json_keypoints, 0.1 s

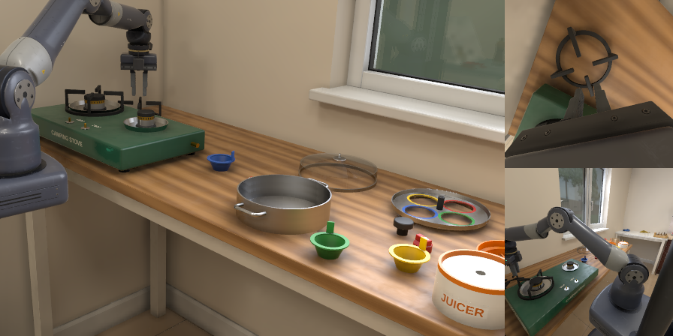R 606 326 947, 0 0 -100, 82 -57 0, 23. Base. Camera -388 -1279 1350, 65 69 -33, 74 -67 5
{"arm": {"points": [605.8, 326.2, 1067.4, 588.4, 338.6, 947.4, 623.4, 314.3, 947.4]}, "base": [0.0, 0.0, 0.000]}

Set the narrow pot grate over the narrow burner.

{"arm": {"points": [604.3, 326.1, 1063.3, 586.7, 338.1, 943.3, 621.9, 314.1, 943.3]}}
